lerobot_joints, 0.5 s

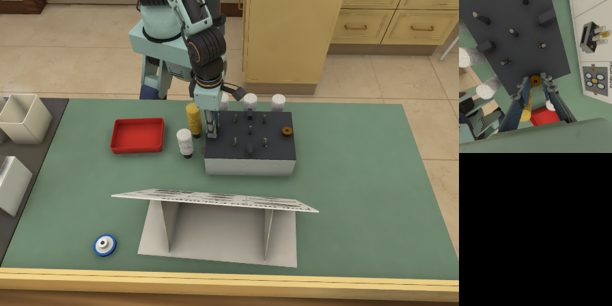R joints -25 24 26 117 -15 42 136, 319 312 124, 0 1 -100, 97 24 1, 27. Torso joints 349. Camera 838 583 858, -51 -22 -83, -39 92 0
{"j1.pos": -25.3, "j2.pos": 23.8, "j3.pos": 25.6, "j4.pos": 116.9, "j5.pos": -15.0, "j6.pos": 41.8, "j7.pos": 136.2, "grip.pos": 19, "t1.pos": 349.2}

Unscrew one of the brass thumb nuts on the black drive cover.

{"j1.pos": -13.0, "j2.pos": 27.7, "j3.pos": 41.1, "j4.pos": 116.6, "j5.pos": -25.9, "j6.pos": 44.9, "j7.pos": 79.0, "grip.pos": 11, "t1.pos": 349.4}
